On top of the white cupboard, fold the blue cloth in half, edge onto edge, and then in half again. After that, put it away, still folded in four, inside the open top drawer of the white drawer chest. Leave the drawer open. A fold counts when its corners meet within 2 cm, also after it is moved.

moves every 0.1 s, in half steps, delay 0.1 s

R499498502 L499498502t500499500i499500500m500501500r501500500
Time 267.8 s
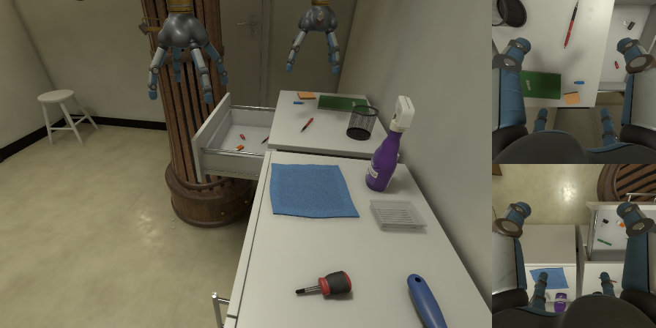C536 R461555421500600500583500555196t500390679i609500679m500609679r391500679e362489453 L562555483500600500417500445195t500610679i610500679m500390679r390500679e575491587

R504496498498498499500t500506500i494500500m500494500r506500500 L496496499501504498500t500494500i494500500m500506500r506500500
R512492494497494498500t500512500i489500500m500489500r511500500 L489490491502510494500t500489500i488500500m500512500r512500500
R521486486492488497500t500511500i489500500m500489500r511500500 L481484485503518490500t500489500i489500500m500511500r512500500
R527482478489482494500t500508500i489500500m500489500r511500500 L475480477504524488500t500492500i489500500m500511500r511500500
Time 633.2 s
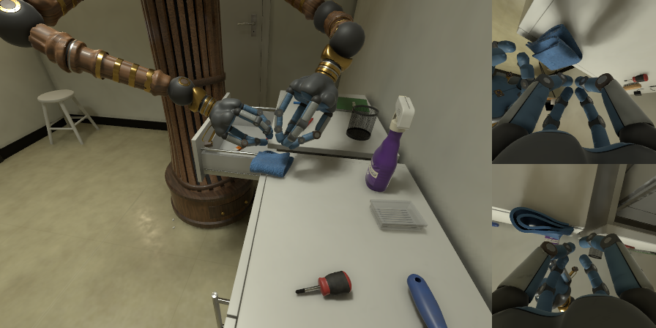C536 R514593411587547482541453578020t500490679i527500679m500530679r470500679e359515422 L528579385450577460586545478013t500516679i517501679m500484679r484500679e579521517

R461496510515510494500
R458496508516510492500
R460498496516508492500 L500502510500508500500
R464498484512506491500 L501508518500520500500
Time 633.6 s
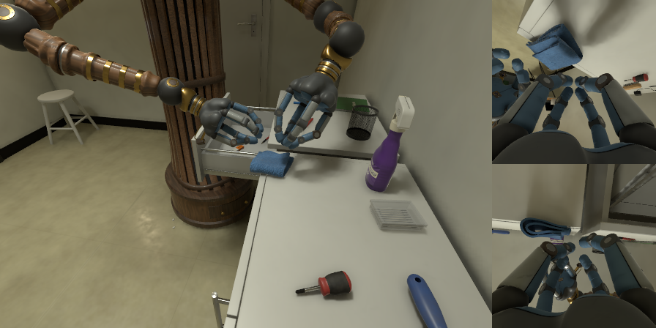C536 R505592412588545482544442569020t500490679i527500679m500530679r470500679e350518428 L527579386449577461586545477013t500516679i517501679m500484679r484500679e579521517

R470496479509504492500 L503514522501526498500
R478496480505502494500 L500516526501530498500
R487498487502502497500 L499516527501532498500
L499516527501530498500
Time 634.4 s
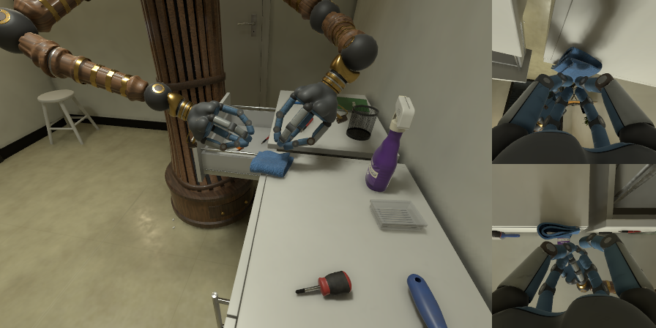C536 R499592407589541481543436564020t500490679i527500679m500530679r470500679e342521435 L527587396440578486570543443013t500516679i517501679m500484679r484500679e574520511

L499530514501512498500
L501524508500504500500
L501514506
L505508504
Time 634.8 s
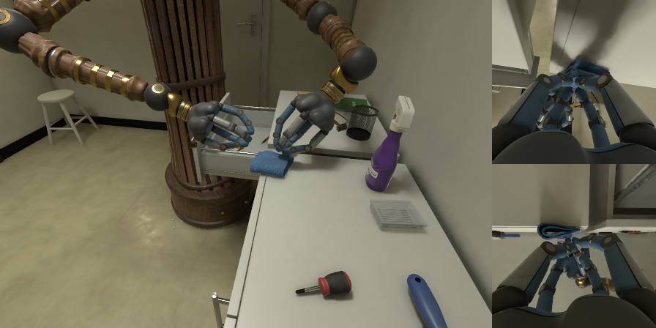C536 R499592407589541481543436564020t500490679i527500679m500530679r470500679e342521435 L527593399439579491565543438013t500516679i517501679m500484679r484500679e571521509

hold
R499498502 L503502502
L504502501
L506502502
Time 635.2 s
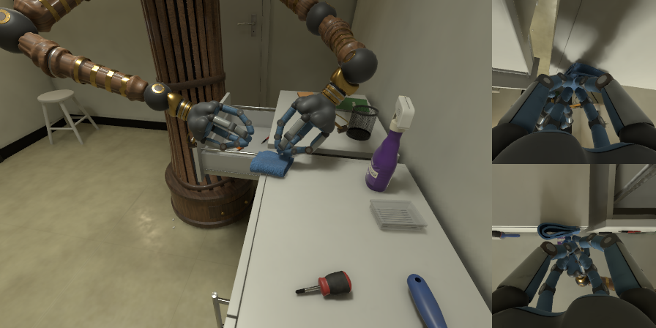C536 R499592407589541481543436564020t500490679i527500679m500530679r470500679e342521435 L528594398439579491565543438013t500516679i517501679m500484679r484500679e570521508

L505502504
L505502504
L506502502
L504504501
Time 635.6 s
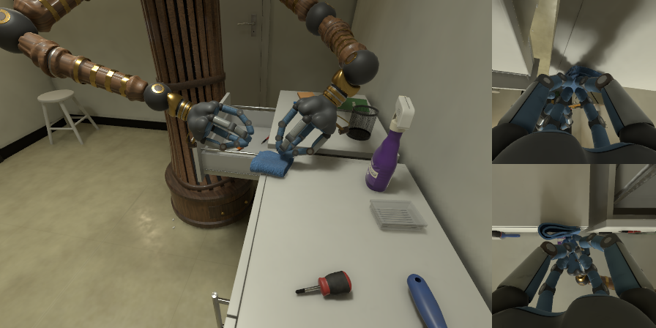C536 R499592407589541481543436564020t500490679i527500679m500530679r470500679e342521435 L529595398439579491565543438013t500516679i517501679m500484679r484500679e570521508

L503504502
L502504504
hold
hold
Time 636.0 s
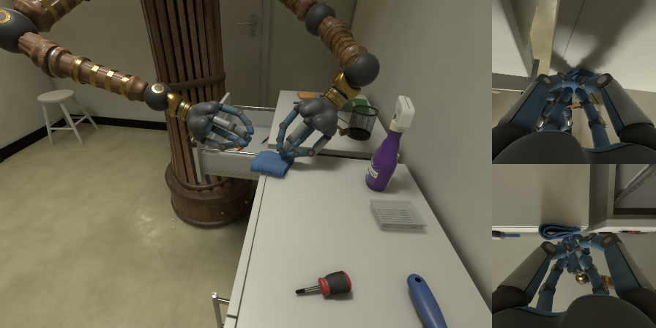C536 R499592407589541481543436564020t500490679i527500679m500530679r470500679e342521435 L530596398439579491565543438013t500516678i517501679m500484679r484500679e569522508

L503496502
L503494502t500501501
L500492503
L499492504
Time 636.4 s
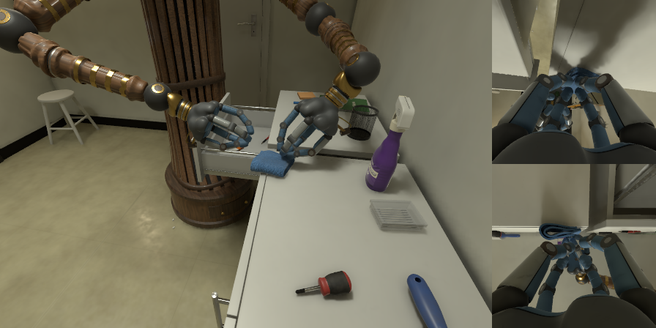C536 R499592407589541481543436564020t500490679i527500679m500530679r470500679e342521435 L530596398439579491566543438013t500516679i517501679m500484679r484500679e569521508

L500490503
L500488503
L500486503
L500484503
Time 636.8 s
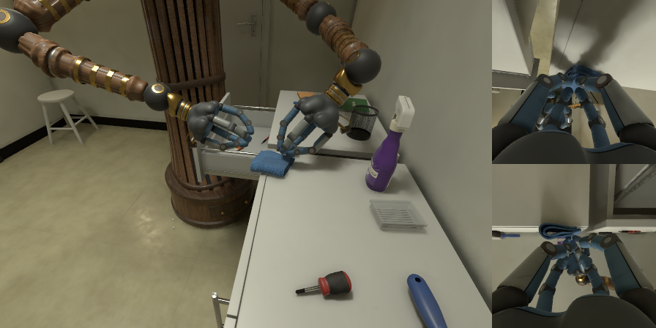C536 R499592407589541481543436564020t500490679i527500679m500530679r470500679e342521435 L530594398439579491566543438014t500517679i517501679m500484679r484500679e570521508

L497474500500494500500e510488500
L497464498500486500500
L497464490499480502500
L497468485499474502500
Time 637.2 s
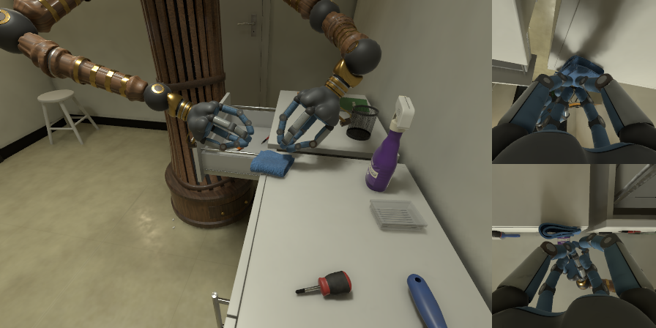C536 R499592407589541481543436564020t500490679i527500679m500530679r470500679e341521435 L530588397440579487570543443014t500517679i517501679m500484679r484500679e574519510

L495476483499474502500
L496480482498474503500
L495482481498474503500
L495482481498472503500e507500508
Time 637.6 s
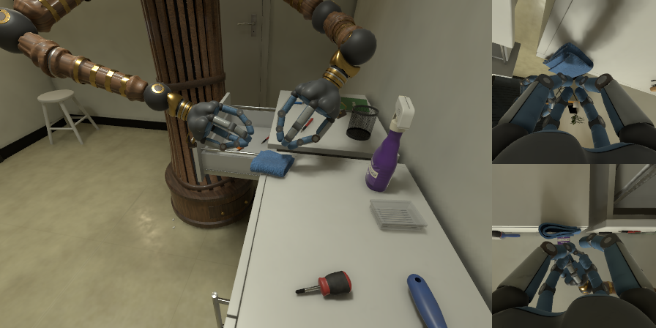C536 R499592407589541481543436564020t500490679i527500679m500530679r470500679e341521435 L529583392443578474579544458014t500517679i517501679m500484679r484500679e577520514

L494484482499474502500
L495484483499476502500
L496488486499480502500
R500498503 L497490490499486502500
